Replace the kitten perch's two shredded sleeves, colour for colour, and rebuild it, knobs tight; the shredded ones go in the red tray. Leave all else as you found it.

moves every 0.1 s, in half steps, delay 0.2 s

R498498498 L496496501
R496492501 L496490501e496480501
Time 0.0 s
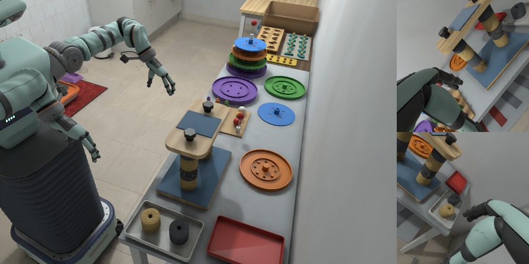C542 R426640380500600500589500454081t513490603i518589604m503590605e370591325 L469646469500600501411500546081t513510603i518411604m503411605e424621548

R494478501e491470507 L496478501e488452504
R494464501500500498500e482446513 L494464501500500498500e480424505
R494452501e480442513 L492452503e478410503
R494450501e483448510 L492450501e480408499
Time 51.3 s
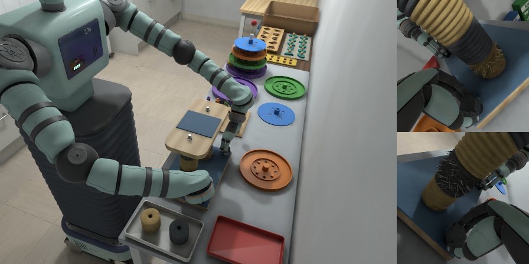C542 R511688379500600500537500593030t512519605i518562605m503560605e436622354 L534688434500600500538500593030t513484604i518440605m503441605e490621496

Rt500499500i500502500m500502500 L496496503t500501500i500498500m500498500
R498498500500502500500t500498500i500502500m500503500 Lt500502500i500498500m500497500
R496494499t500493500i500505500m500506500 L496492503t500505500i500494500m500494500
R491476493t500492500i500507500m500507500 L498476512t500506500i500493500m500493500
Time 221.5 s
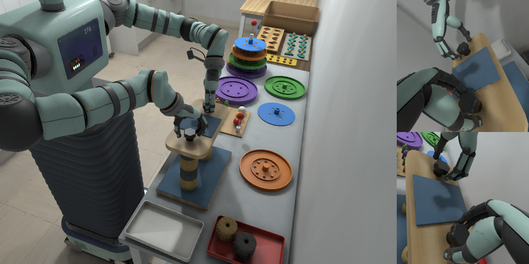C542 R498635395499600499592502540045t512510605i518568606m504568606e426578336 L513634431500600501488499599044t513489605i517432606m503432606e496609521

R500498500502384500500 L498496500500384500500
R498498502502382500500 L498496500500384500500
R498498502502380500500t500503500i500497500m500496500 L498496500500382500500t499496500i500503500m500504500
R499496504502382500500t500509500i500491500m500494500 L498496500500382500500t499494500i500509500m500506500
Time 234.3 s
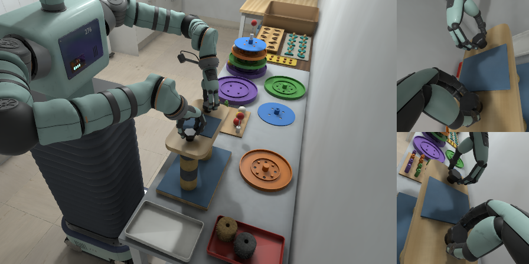C542 R499635396500600500583500556029t513518604i518560606m503560605e425580335 L513634431500600499467500594029t514482604i518440605m503441605e496606523

R498498500t501519495i500487496m501492498 Lt500478494i500515496m501506498
Lt500477493i500516495
Rt501518496i500488497
Rt501519495i499488497 L498500498m500507498
Rt501521494i499487496 Lt501475492i500517495
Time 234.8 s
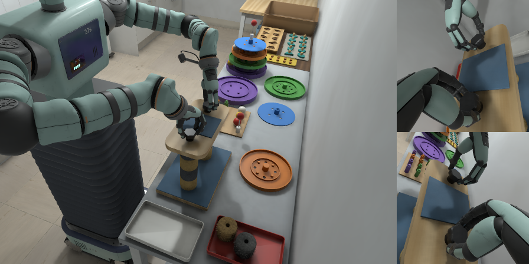C542 R499635396500600500583500556029t513518604i518560605m504560605e425580335 L513634431500600499468501595029t514483604i517440605m503441605e496607524

Lt501473492i500517495
Rt501522493i499486496m500491497 Lt501473491
Rt502524493i499485496m500490497 Li499517495
Rt502526492i499484496 Lt501474492
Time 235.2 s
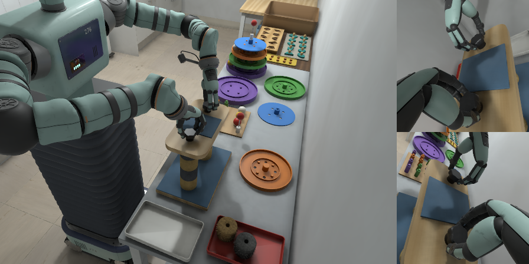C542 R499635396500600500583500556029t513518604i518560605m504560606e425580335 L513634431501600500468501595029t514483604i518441605m503442605e496607523

Ri499484495 L498500500500508500500
L498500500502536500500t502475493i499516496
Rt502524493 L498500500502564500500t501476493e499512480
Rt502523493i499485496 L498500500500578500500t501477494i499515496m501506498
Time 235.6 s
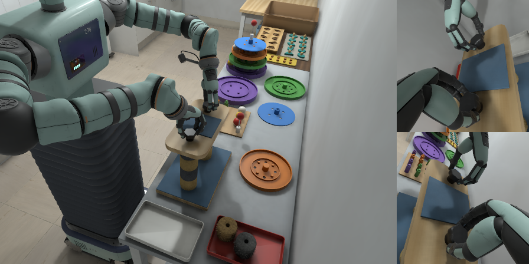C542 R499635396500600500583500556029t513518604i518560605m503560605e425580335 L513634431500600500470501596029t513483604i518440605m503442605e496607523

L498500500498574500500t501478494
Rt501522493i500486496m501491497 L496498499498544500500t496480494i500514496m501504498
L494498499500516500500t492482495m501503499
Rt501521494i499487496 L494498501t490482495i501515496
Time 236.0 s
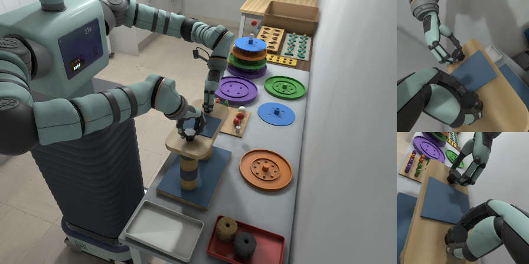C542 R499635396500600500583500556029t513518604i518559605m503559605e425580335 L514634431500600500521500598028t520482604i517439605m503443605e496608519

Rt501522494 Lt490479494i501517496m501504499
R496496501500508500500t501523493i499486496 L494498501500500500500t489476492i501519494m501505498
R496498501500532500500t501525493i499485496 L494498501500490500500i501519495
R498498500500556500500t502526492i499484496m500490497 L494498501500482500500t488477493i501518495
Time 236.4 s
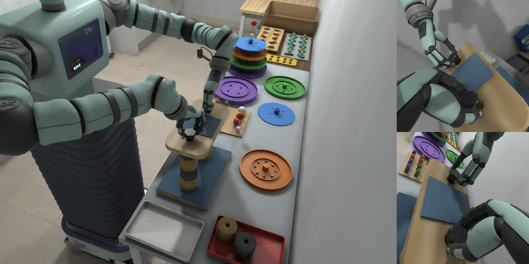C542 R499635396500600500583500556029t513518604i518559605m504559605e425580335 L514634430500600500526500596028t521482604i516439605m503443605e496608518

R498496498500566500500t504526492
R498496498500564498500t508525493 L496498501500498500500
R499496496500540498500t511522494i498487496 Lt490479493i501517495
Rt515519496i498490497m500491497
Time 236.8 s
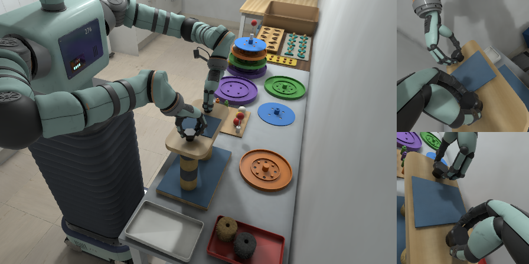C542 R499635396500600500598500519028t504519603i519558605m504561606e427576337 L514634431500600499516501599028t517481604i517439605m503442605e496608519

Rt517514498i497494498m500493498 Lt490480494
Rt516510499i497496499m499494498 Lt490479493
Rt509506500i498498499m499496499 Lt494485496i500513497m500504499
Rt499503500i500497500m500499500 L496498499500502500500t498495499i500503500m500501500
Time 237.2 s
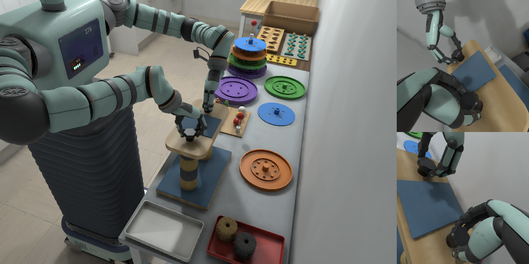C542 R499635396501600500600499509029t506518604i520558605m504561606e428576337 L514634431500600499516501599029t516482604i518439605m504442605e496608519

R496498503500500500500t494501499i501498500m501501500 L496498501500500500500t501500500i500499500m500499500
Rt495500499i501499500m501502500 L496498501500502500500t501500500i500498500m500498500
R496498501500502500500t497499499i501500499m501503500 Lt500501500i500498500m500497500
Rt499498499i501501499m500503500 L498498500t499501500i500497500m500497500
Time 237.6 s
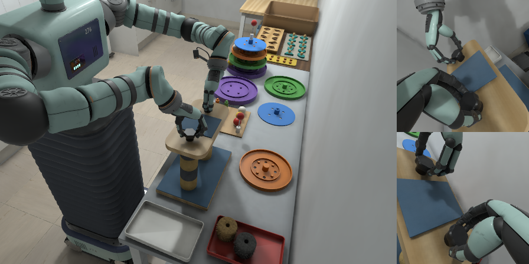C542 R499635396501600500600499508031t505517604i520560606m504561606e428576337 L514634431500600500516500599031t516484605i518438606m503441605e496608519

R496492501t501494500i500505500m500506500 L498494500500502500500t499505500i500494500m500493500
R496474501t505492501i499510500m499508500 L498474502t497508500i500493500m500492501
R494454499500498500500t507497501i498505500m499502499 L497454506500498500500t497503500i500499500m500497501
R483444490501490496500t506494501i498507500m500505500 L493444521496492499500t497505500i500496500m500494500
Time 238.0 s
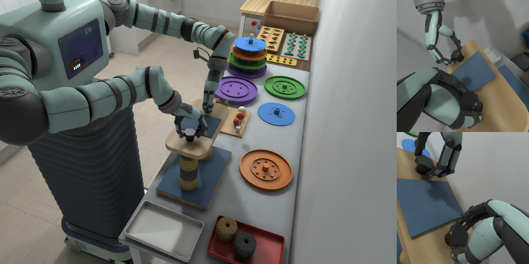C542 R499634396501600500600499507036t504515603i521562605m504565606e428576338 L513634430500600500517500599037t516486605i518435605m503437605e496608519

R467442478503480490500t504490500i498509500m500509499 L489442540490486499500t499509500i500491500m500490500
R442450463506468483500t503488500i499512500m500512500 L487450566482474500500t499512500i500488500m500487500
R425458452507458479500t502491500 L484456587478466499500
R420462448507454479500i500504500 L480462592476464499500e453508615
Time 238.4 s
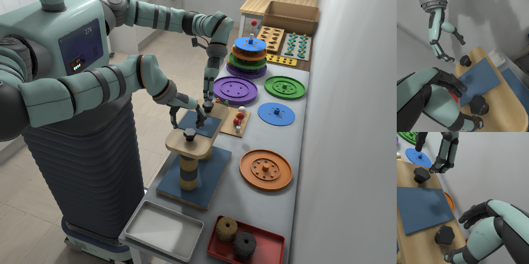C542 R494622392506600502598494518057t511505604i518574605m504574605e414571331 L513622436501600494509506599056t513495605i518426606m503427605e495603531

R427466452507456481500 L481466585478466501500e448506604
R446472463506468485500 L489474566484476502500i500499500
R468482474505478489500 L494484543490484501500
R488492486 L499494520494492501500
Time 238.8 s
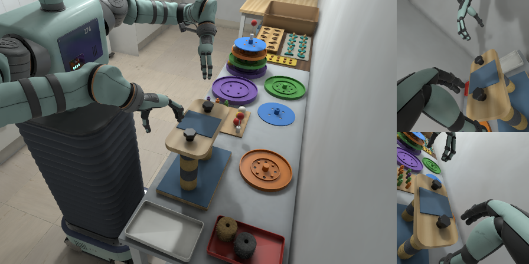C542 R478615382519597511585477547070t512498604i518581605m503580605e387569326 L508614455505597478483523596070t513502605i518420606m503420606e485603553

R497498496
R498498500500500500500
hold
hold
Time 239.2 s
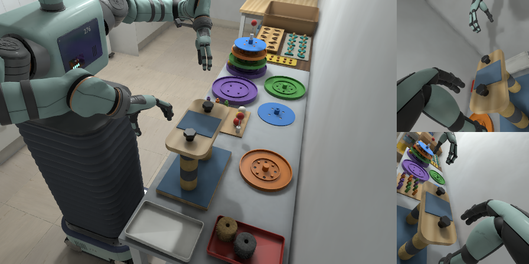C542 R476613379522597514581474553070t512498604i518581605m503581605e384569326 L508613458506596474478526594070t513502605i518419606m503420606e482603557

hold
hold
R500498500 L500496502
hold
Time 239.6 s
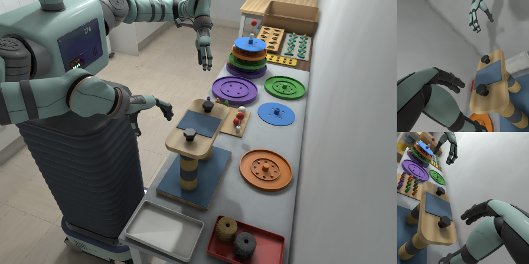C542 R476613379522596514581474553070t512498604i518581605m503581605e384569326 L508613458506597475479526594070t513502605i518419606m503420606e482603557

R500498500
hold
hold
hold
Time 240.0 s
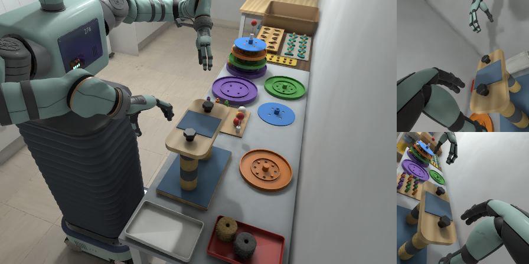C542 R476613379522597514581474553070t512498604i518581605m503581605e384569326 L509613458506597475479526594070t513502605i518419606m503420606e482602557

hold
hold
hold
hold
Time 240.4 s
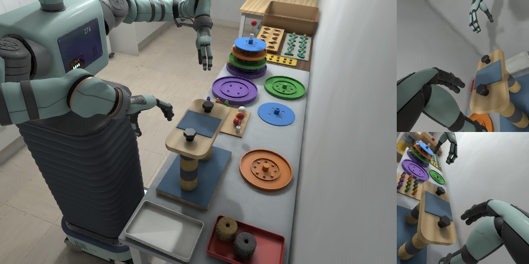C542 R476613379522597514581474553070t512498604i518581605m503581605e384569326 L508613458506597475479526594070t513502605i518419606m503420606e482602557

hold
hold
hold
hold
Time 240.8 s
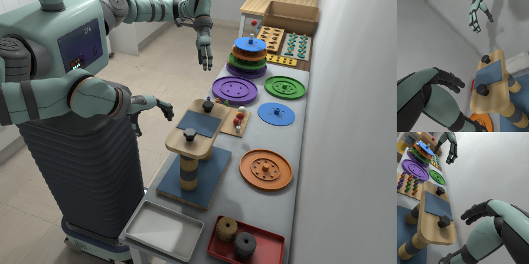C542 R476613379522597514581474553070t512498604i518581605m503581605e384569326 L508613458506597475479526594070t513502605i518419606m503420606e482602557

done
